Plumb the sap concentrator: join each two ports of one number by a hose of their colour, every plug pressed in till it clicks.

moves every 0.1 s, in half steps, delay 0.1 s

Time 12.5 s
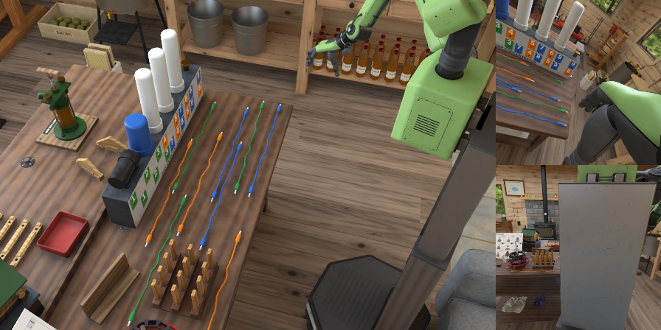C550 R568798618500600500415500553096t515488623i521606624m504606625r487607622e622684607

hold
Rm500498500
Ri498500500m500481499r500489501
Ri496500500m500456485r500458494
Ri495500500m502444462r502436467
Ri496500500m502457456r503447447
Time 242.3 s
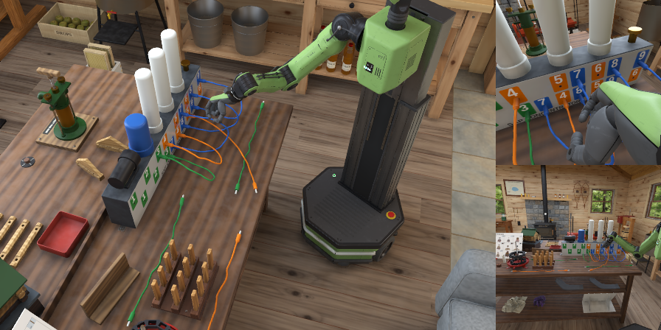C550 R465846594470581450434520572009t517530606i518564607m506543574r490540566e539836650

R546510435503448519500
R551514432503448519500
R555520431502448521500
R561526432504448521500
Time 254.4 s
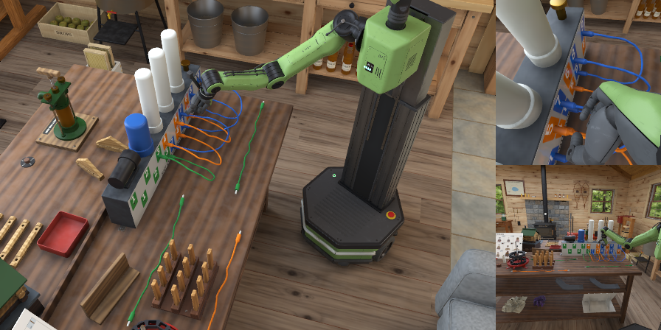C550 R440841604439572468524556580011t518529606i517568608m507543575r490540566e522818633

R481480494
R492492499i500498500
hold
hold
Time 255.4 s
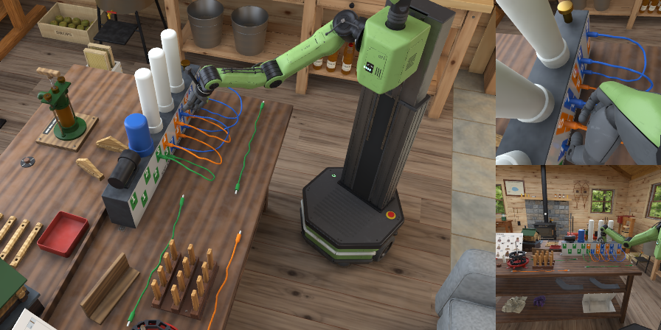C550 R437839599438570465521558579009t518529606i518564608m507543575r490540566e521816628

B504500546
R501500496 B505500555
B506500563
B506500569
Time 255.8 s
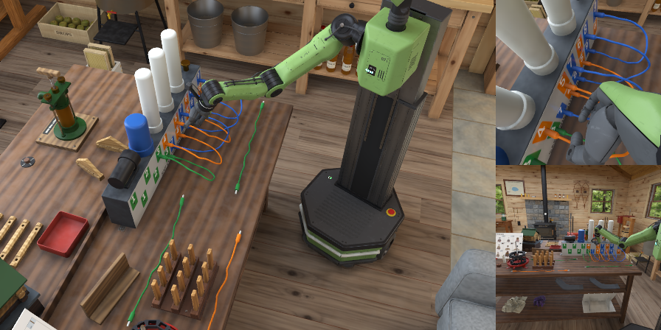C550 R442839571443570456509558581009t518529606i518564608m507543575r490540566e521816610

R501500496 B506500575
B507501580
R503498499 B508501583
B508501585
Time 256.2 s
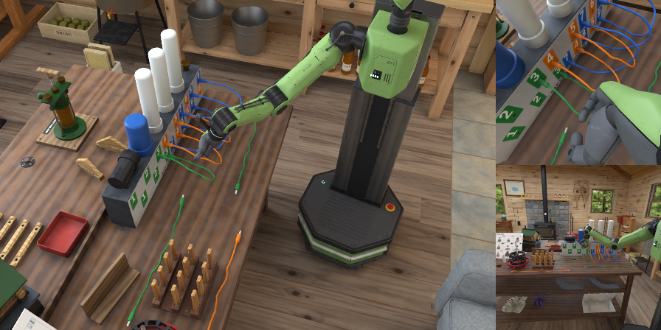C550 R457839528454570445491558581009t518529606i518564608m507543575r490540566e526816583

B507501586
B507501585
B507501583
B507501578
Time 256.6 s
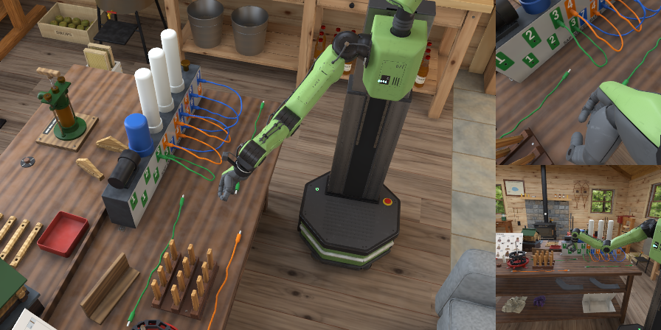C550 R484839486469570436472558577009t518529606i518564608m507543575r490540566e537816556

B507501574
B506500568
B506500561
B505500552
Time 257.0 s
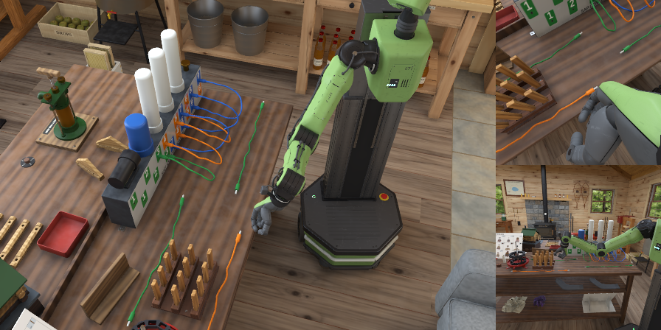C550 R511839459481570431459558570009t518529606i518564608m507543575r490540566e548816540

R498498501 B504500543
R498500501 B503500534
B502500524
B501500513
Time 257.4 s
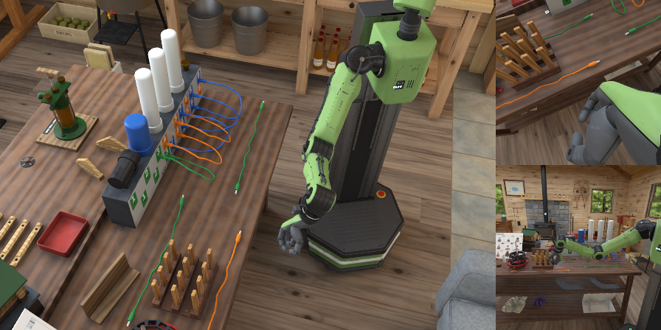C550 R533839443490570429450558564009t518529606i518564608m507543575r490540566e559816528

R498498501
R496498502
hold
hold
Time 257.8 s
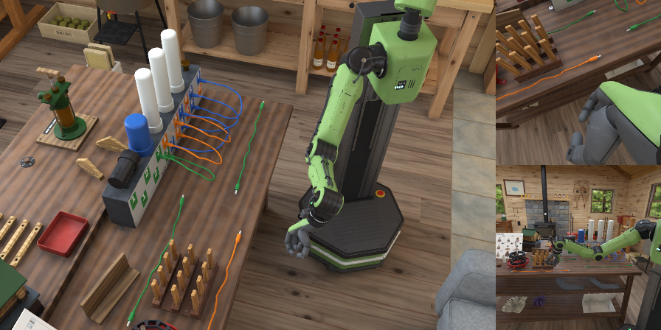C550 R536838441491570429448558563009t518529606i518564608m507543575r490540566e561816526

R502500499
hold
hold
hold
R471512518508492507500
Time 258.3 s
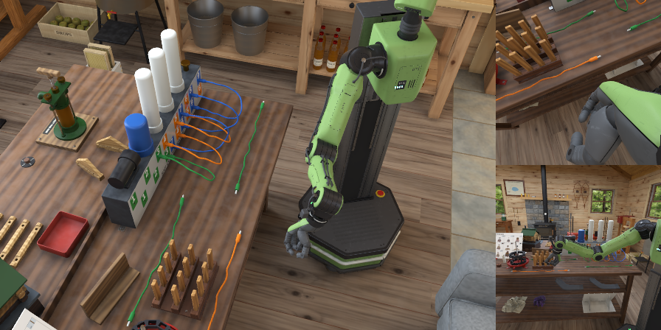C550 R536839441491570429448558563009t518529606i518564608m507543575r490540566e561816526

R442526536518482516500
R415538550528472522500
R407544556531464525500
R403548558534462526500
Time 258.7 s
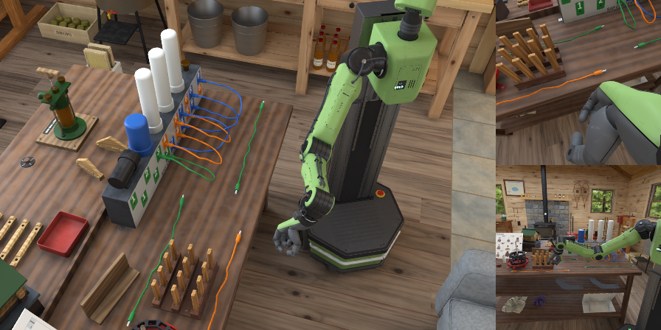C550 R524845448492578438433542562010t518529606i518564608m507543575r490540566e552818533

R406548559536460525500
R410548557536460525500
R411550555535460523500
R413556554536462521500
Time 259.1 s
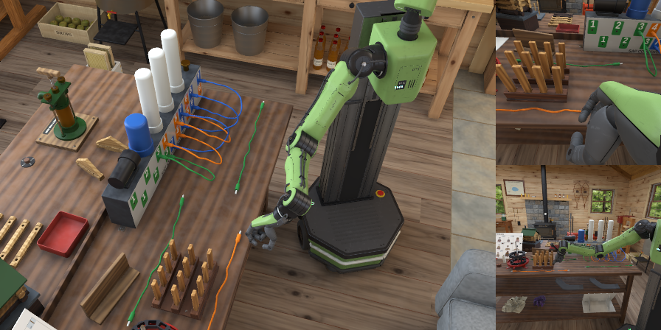C550 R507854459492589455415518549010t518529606i518564608m507543575r490540566e544820541

R419560549533464518500
R435560541526470514500
R453554531518476509500
R472548520509486505500
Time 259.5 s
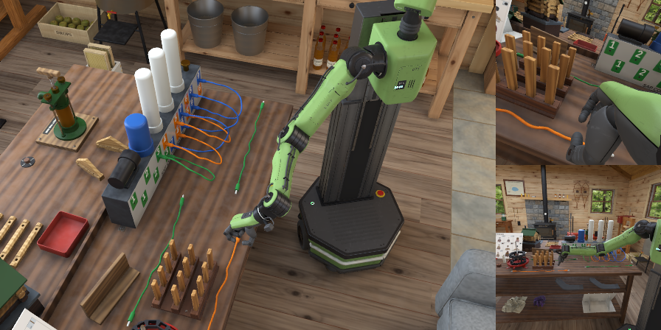C550 R490866470490596474404498527010t518529606i518564608m507543575r490540566e538820548

R485540509503494501500
R494524505
hold
hold
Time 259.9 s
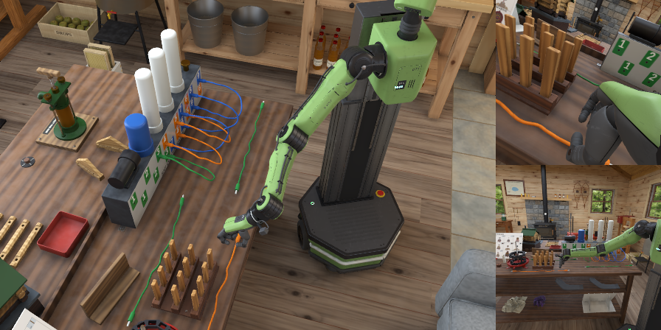C550 R486874473491597477402495520010t518529606i518564608m507543575r490540566e538821550

R502498499
hold
hold
hold
R502500499500500500500
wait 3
R500526500499498498500
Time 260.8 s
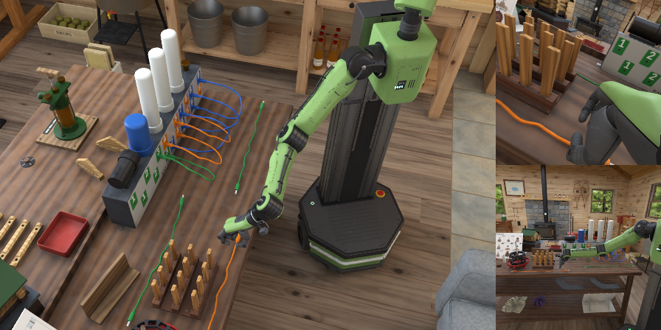C550 R486874473491597477402495520010t518529606i518564608m507543575r490540566e538821550

R500550500496496495500
R500558500494496496500
R500546500494496496500
R501536502497496497500
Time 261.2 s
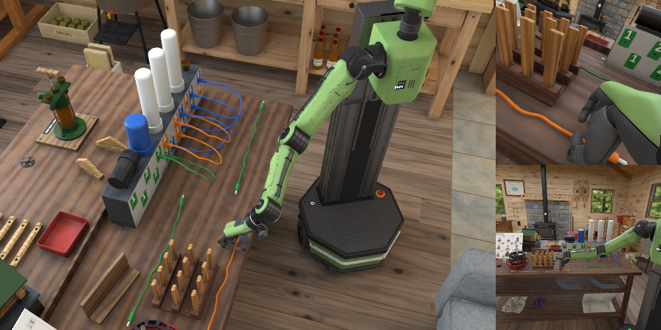C550 R486883472494596474402498518010t518529606i518564608m507543575r490540566e540823549

R503528501497496497500
R500516500497498499500
hold
hold
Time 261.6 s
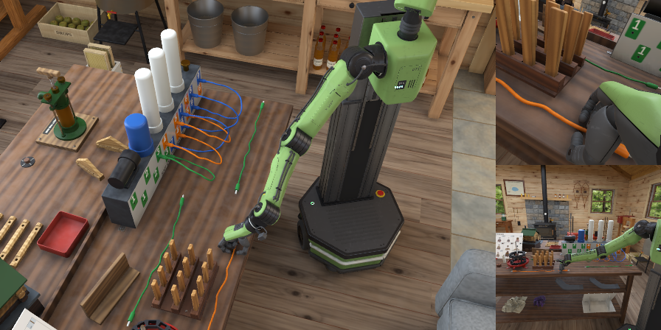C550 R487888472495596472401500516009t518529606i518564608m507543575r490540566e541823549

Rt500503501i500496501
Rt500504501
Ri501495500
Rt500503500i501495500
Rt500503500i501495500
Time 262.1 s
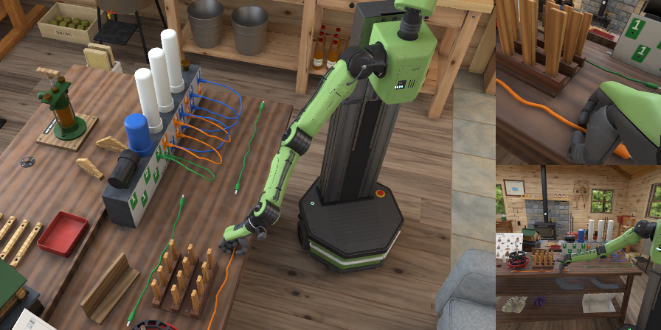C550 R487888472495596472401500516004t518532606i518560608m507543575r490540566e541823549

Ri500495500
Rt499503500i500495500
Ri500495500
Rt500503500i501495500
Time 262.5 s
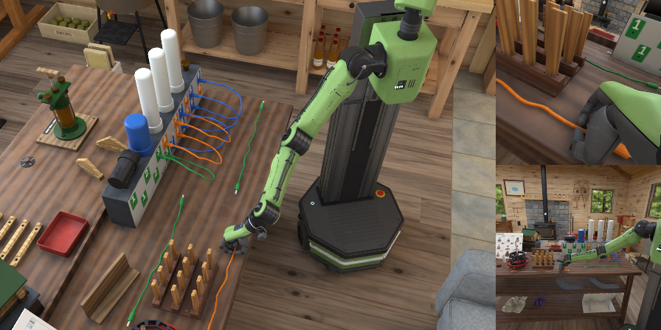C550 R487888472495596472401500516000t518535606i519554608m507543575r490540566e541823549

Rt500504500i501495499
Ri501495499
Rt499502498i500497498m500500499
Rt500507496i501492495m500500497r500500498
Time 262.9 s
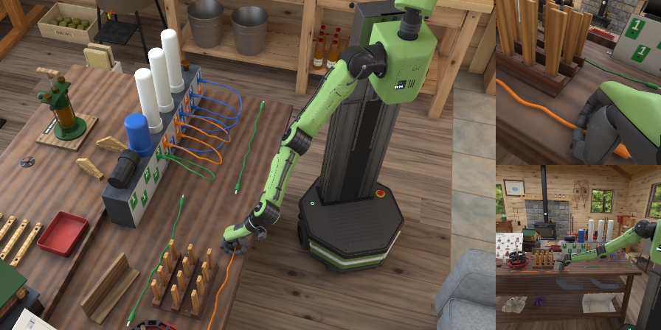C550 R487887472495596472401500516000t518536607i519553609m507543575r490540566e541823549

Rt501512493i502488492r500500497
R500502504t501513493m500500497
R505490520504500505500m500500497r500500497
R509476542508500512500m500500497r500500497
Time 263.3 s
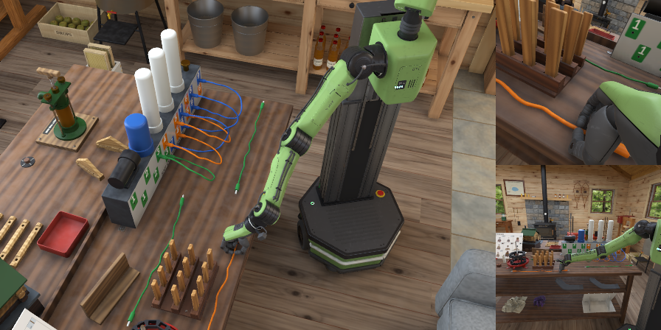C550 R487888472495596472401500516000t518536606i519552608m507543572r490540563e541824549

R516472572512500516500t500511495i501490494m500500497
R524478599516500519500t501512494i502489493m500500497r500500497
R530490616520498519500m500500497
R532496622522498519500t501513493i502488492m500500497r500501497
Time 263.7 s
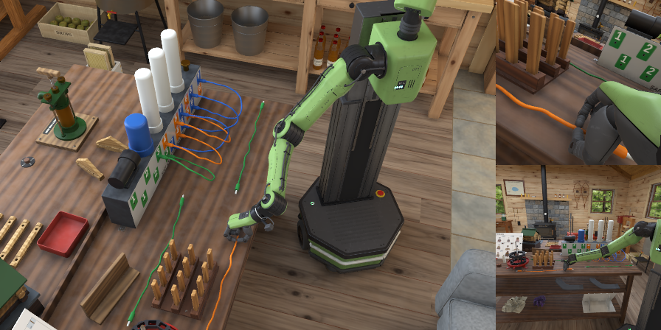C550 R489883486485597479402488516000t518536607i520552608m507543568r490540560e534826564

R533500624521498517500m500500497
R532500626520498515500r500501498
R532502626519498513500m500501498r500501499
R532502626518498511500r500501499
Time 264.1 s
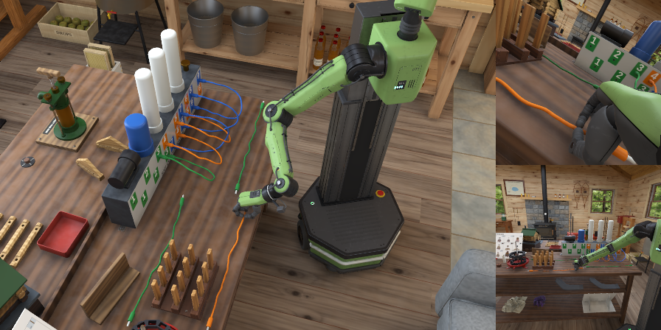C550 R496883515472596494404473511000t518536606i519552608m507543564r490541557e524821588

R532502626518498509500r500501499
R532500626517498508500m500501499r500501499
R532502626518498505500
R531502624517498503500
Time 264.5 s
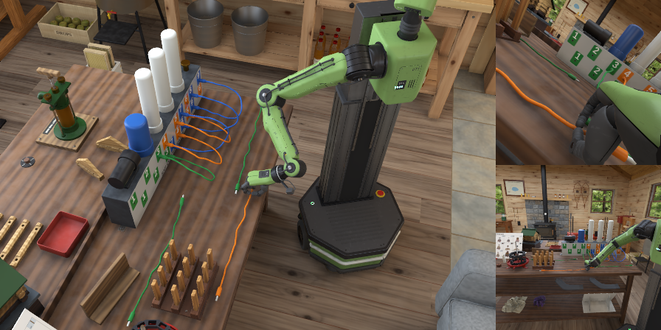C550 R502882541466594504406466505000t518536606i519552608m507545563r490543556e519811601

R528504617513500500500
R525506607512502497500
R522508589509502496500
R518512571508502494500t501511494i503489493
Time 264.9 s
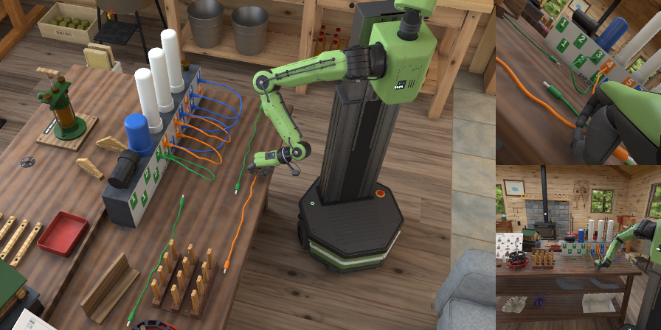C550 R507883565466593512406466502000t518536606i519552608m507545562r490543556e516803610

R514514553506502493500t500508496i501492495
R512516541503504492500t500506497i501494497
R508512523
R504506509
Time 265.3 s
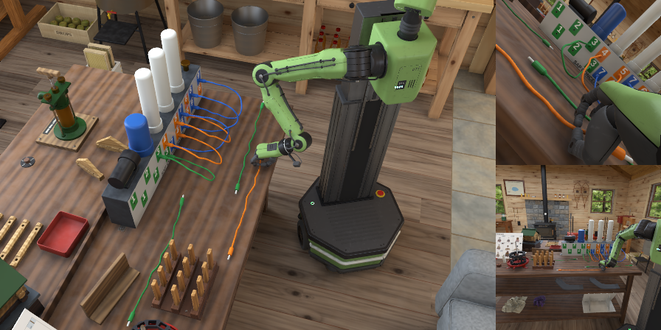C550 R510885575471594515405470502000t519536607i522552608m507545562r490543556e517801615

hold
hold
hold
hold
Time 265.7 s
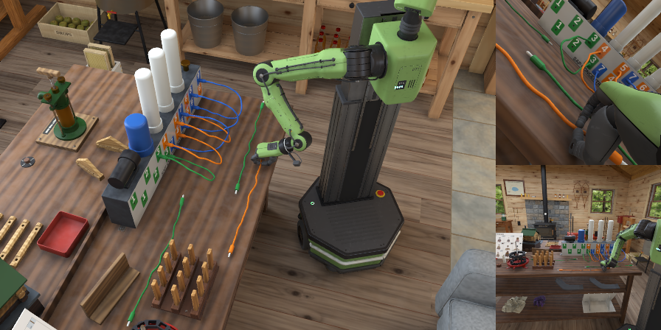C550 R510886576471594515404470503000t518536607i519552608m507545562r490543556e517801615

R500500500
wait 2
Rt500505498i501496497m500500501r500500501
Rt500499500i500504499m500498503r500499504
Rt499491499i498514499m499500506r500499505
Rt499489501i498516499m499499507r500497507
R501500502t499489502i498513500m500500506r500498507
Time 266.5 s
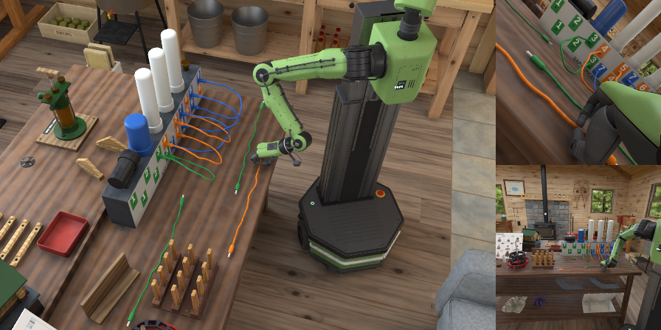C550 R510886576471594516405470503003t518534605i518560608m506544567r490542560e517801615

Rt500488503m500500506r500499505
Rt500487502m500500504
R493502499t499485502m500500503
R490494498502498504500t499482503
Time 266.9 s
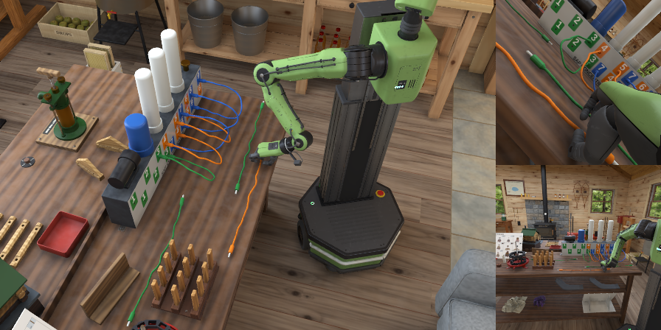C550 R512886576472595516404471503007t517534604i517569608m506544573r490540566e517802615

R488480499505494506500t500480503
R486462498508492512500t501481502
R489442496510490517500t502490500
R497448499509490515500t500505500
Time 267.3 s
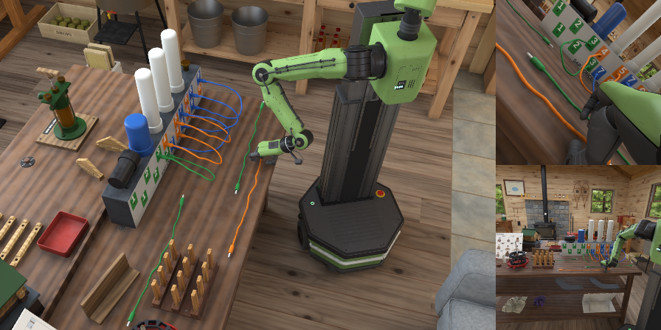C550 R511881576468593517405468498026t517515607i517569608m506544574r490540566e515798612

R498470501t500509499
Rt499509499
Rt500506500
hold
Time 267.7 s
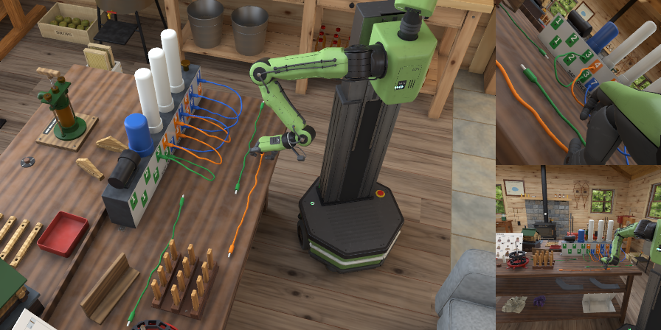C550 R510876576462591519407463493020t517522606i517569608m506544574r490540566e513795610

R495490485502496504500t500502500i501495500
R483472459505488511500t500502500
R467466429501486517500t500502500
R450472402496492520500t500503500i500498500
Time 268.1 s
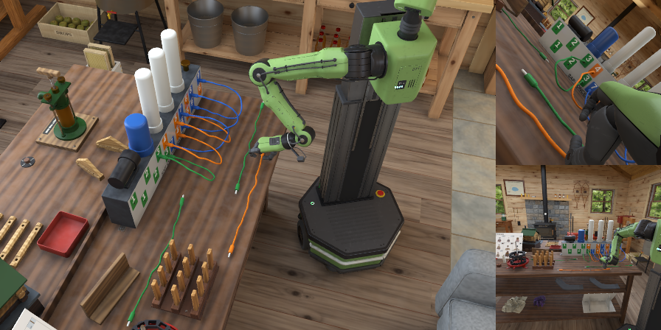C550 R508872571457588519410459488014t517526607i518565608m506544574r490540566e511794604

R441482386488504517500t501503500
R438486381482516513500t500500499i500498499
R442490379479524507500t500504498i501494498m500500498r500500498
R444490378478526499500t500500499i500498499m500499500r500500501
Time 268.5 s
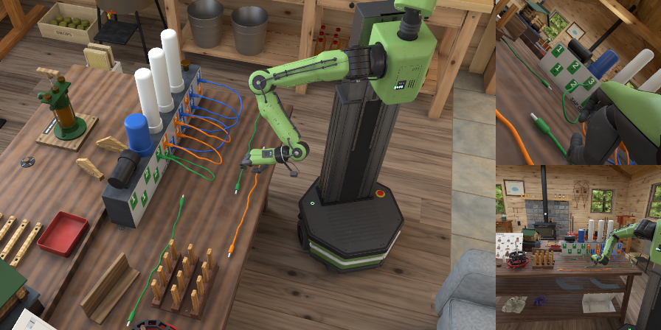C550 R497869551449585514414449494010t518529607i518564608m506544574r490540566e513800598

R449492376477526493500t500505499i500496499m500500498r500500499
R452494372476528487500t500499501i499503501m500500501r500500501
R463496372477528480500
R475498375478526473500t500498501r500500501
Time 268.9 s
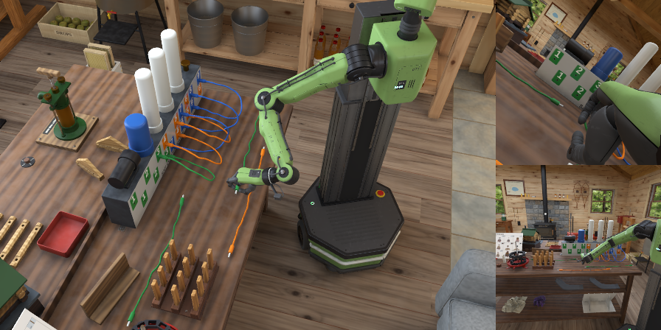C550 R486868525455588511414453519006t517532605i518561607m506543573r490540565e519814585

R488502378480522467500
R500508381482518462500
R510514389485512463500
R517520408488504468500
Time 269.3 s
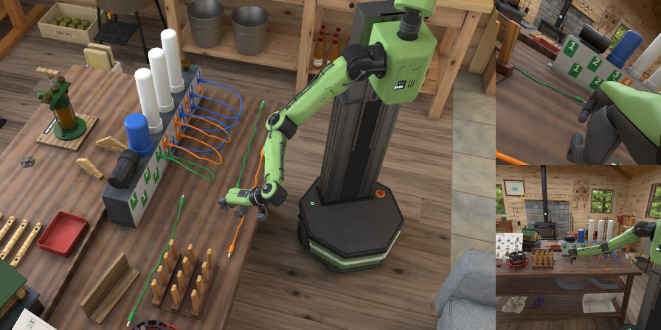C550 R484869497481598504410481540009t517530606i518564608m506544574r490540566e533820555

R517526433489496476500
R508532456490492489500
R502530475490492498500
R498518490494494501500
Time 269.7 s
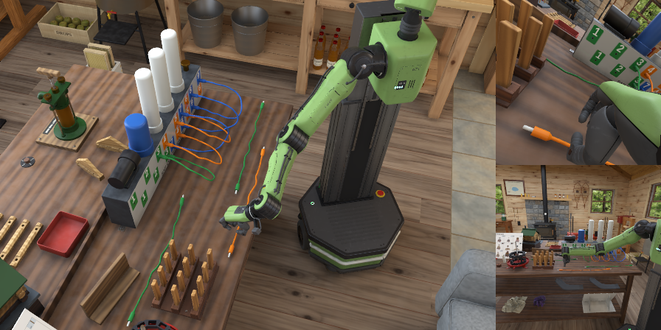C550 R487873485495600498408496539009t517530606i518564608m506544574r490540566e538819547

hold
hold
R502500499
R500508496497498499500
R497530484491492500500
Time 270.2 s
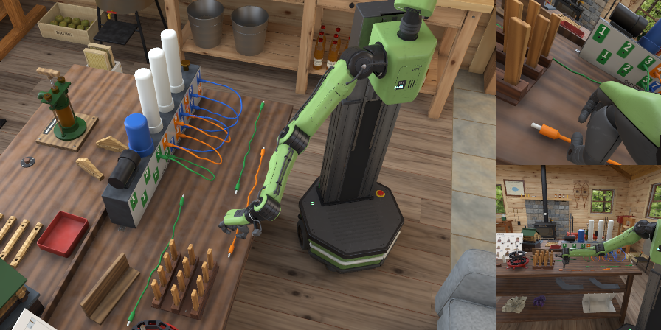C550 R487876484494600495407497537009t517530606i518564608m506544574r490540566e539819547

R494546478487486500500
R495548485487486501500
R496540491489490501500
R500532496494492501500
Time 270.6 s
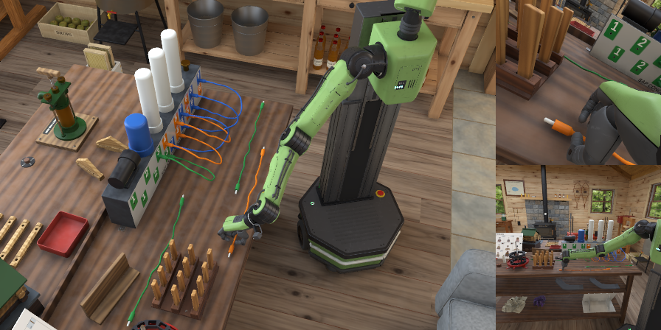C550 R486883480495599488405499530009t517530606i518564608m506544574r490540566e540821547

R501524497496494500500
hold
R501504502
Ri500501500
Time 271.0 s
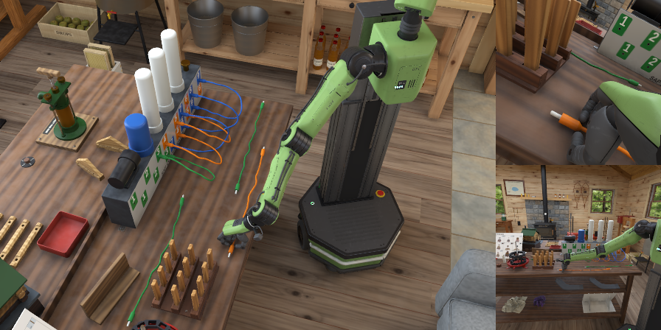C550 R486888480496599484403500526009t517530606i518564607m506544574r490540566e541822547

hold
R499504503t500504501i500496501
hold
hold
Rt500503500i501495500
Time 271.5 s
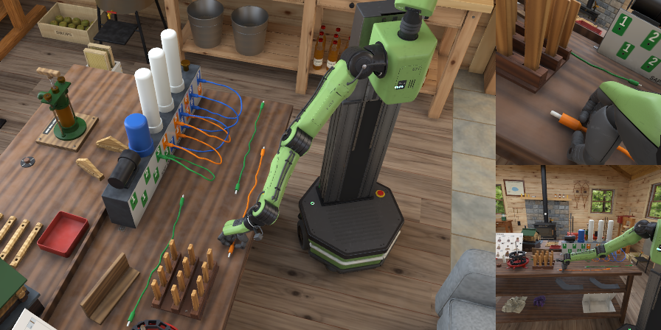C550 R486888480496599484403500526005t517532606i518561608m506544574r490540566e541822547

Ri501495500
Rt500502500i501495500
Rt500499499i500499499
Rt501506496i501494496m500500498r500500498
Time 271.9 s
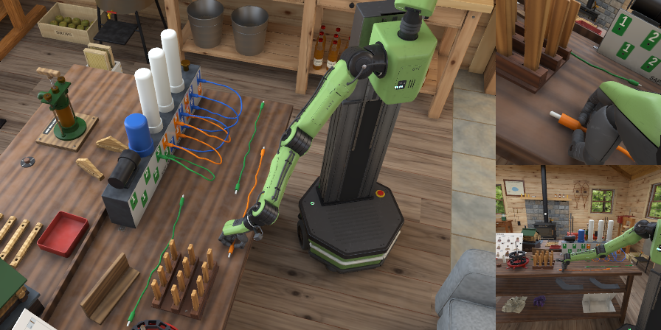C550 R486888480495599484403500526001t518534606i519557608m506544574r490540566e541822547

Rt501512494i502489493m500500497r500500497
Rt502514493i503488493m500500497
R502488504499504503500t501511495i502489495m500500497r500500497
R506456513495514509500m500500497r500500497
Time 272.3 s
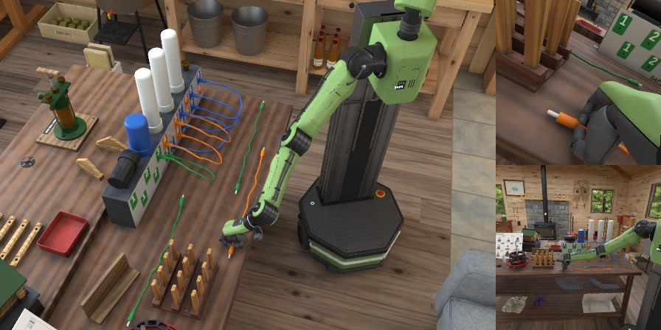C550 R486888480496599484403500526000t518537604i519554606m506544571r490540563e541822547

R514420520490522516500t500506498i501493498m500500497
R523394525487526519500t500505498i501494498m500500497r500500497
R529380520485524520500t501508496i502492496m500500497
R536376507485516516500t501510495i502490495m500500497r500501497
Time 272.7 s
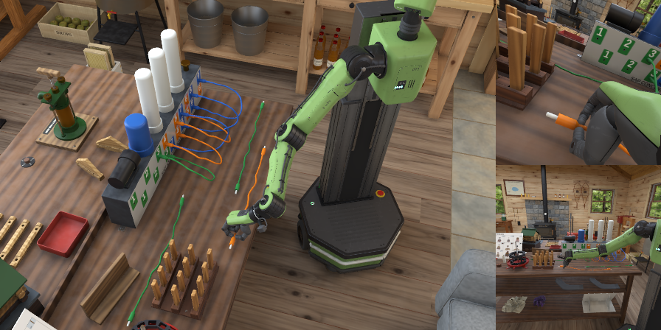C550 R488871484482596479409492541000t518537605i519554607m507544567r490540560e534822557

R542376496484506514500t501512494i502489493m500500497
R544378486484496512500t501513493i501487492r500501498
R546380481484486512500t502515492i503486491m500501498r500501498
R553384476486476513500i503486491
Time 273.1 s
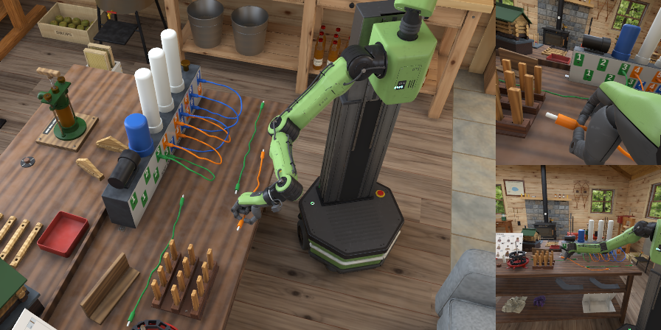C550 R495850482472591470412488545000t518537605i519553607m507544564r490541557e530819559

R555388472487466515500r500501499
R557392467486460517500r500501500
R560394463483458517500r500501500
R564398462484462512500
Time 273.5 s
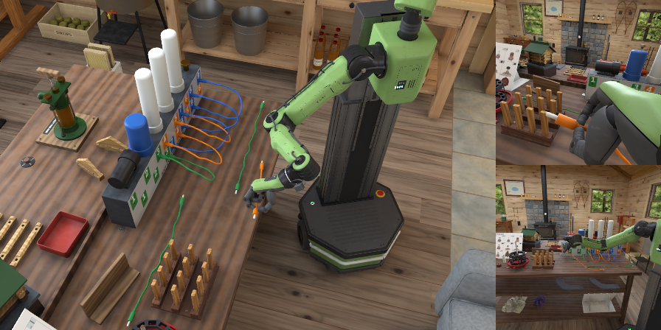C550 R508823475472583453405481523000t518538605i519553607m507545563r490543556e525812559

R568400462484466508500
R570402461484470503500
R572404460482470499500
R575406461482470499500
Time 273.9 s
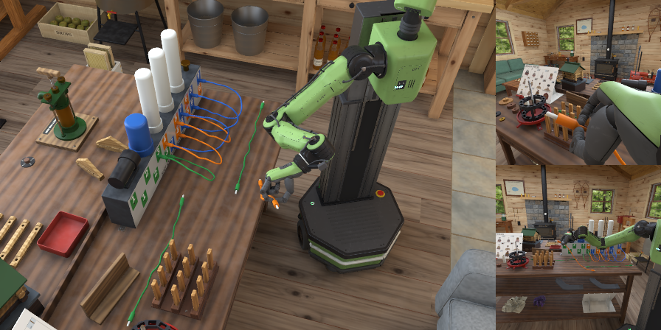C550 R520805468479577439403477505000t518538605i519553607m507545563r490543556e527811555

R578410464482468499500
R581412465482468499500
R586414467482468499500
R589414470482468499500
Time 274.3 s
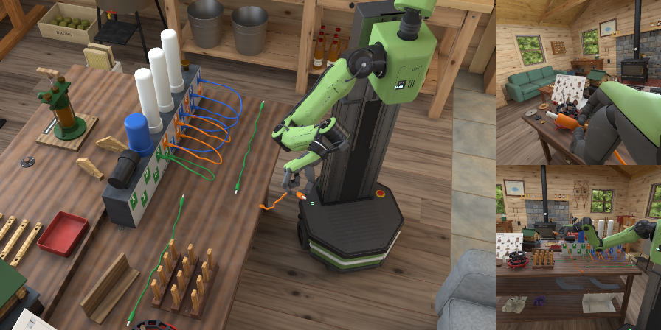C550 R536786460494569427404477487000t518538605i519553607m507545563r490543556e535812543

R591418473483470497500
R596422478483470497500
R601428484482470495500
R607436492484470494500
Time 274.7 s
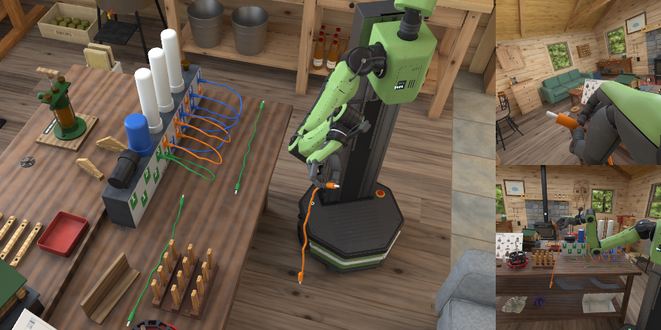C550 R558767454514558420409476467000t518538605i519553607m507545563r490543556e553810527

R611446502487470495500
R614462513489470496500
R610482519496470495500
R597502519504474498500
